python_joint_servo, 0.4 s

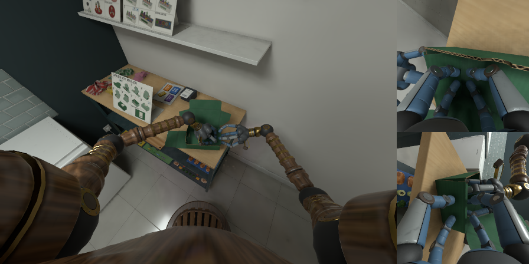R joints 67 36 -87 82 106 -74 -44, 624 -116 78, -1 94 -35, 70 26 66, 59, tips 0 -40 178, 39 0 179, 0 39 179, -41 0 179. L joints 41 51 -99 94 72 -56 7, 623 -56 30, 1 -58 -81, -72 55 -41, 27, tips 0 23 178, 23 0 178, 0 -24 178, -24 0 179. Torso joints 505. Base. Head 5 55. Camera 109 5 859, 57 5 -82, 9 -100 0
right.servo_j([1.163, 0.637, -1.516, 1.438, 1.854, -1.292, -0.762])
right.gripper.move(0.059)
right.move_thumb(0.000, -0.040, 0.178)
right.move_index(0.039, 0.000, 0.179)
right.move_middle(0.000, 0.039, 0.179)
right.move_ring(-0.041, 0.000, 0.179)
left.servo_j([0.719, 0.896, -1.724, 1.641, 1.258, -0.976, 0.116])
left.gripper.move(0.027)
left.move_thumb(0.000, 0.023, 0.178)
left.move_index(0.023, 0.000, 0.178)
left.move_middle(0.000, -0.024, 0.178)
left.move_ring(-0.024, 0.000, 0.179)
torso.move(0.505)
base.move(0.000, 0.000, 0.000)
head.move(0.086, 0.959)

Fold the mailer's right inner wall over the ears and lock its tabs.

right.servo_j([1.148, 0.625, -1.503, 1.414, 1.876, -1.302, -0.791])
right.move_thumb(0.000, -0.040, 0.179)
right.move_index(0.040, 0.000, 0.179)
right.move_middle(0.000, 0.040, 0.179)
right.move_ring(-0.035, 0.004, 0.177)
left.servo_j([0.686, 0.890, -1.713, 1.626, 1.244, -0.970, 0.132])
left.gripper.move(0.035)
left.move_thumb(0.000, 0.026, 0.180)
left.move_index(0.028, -0.001, 0.180)
left.move_middle(0.001, -0.028, 0.180)
left.move_ring(-0.025, 0.000, 0.179)
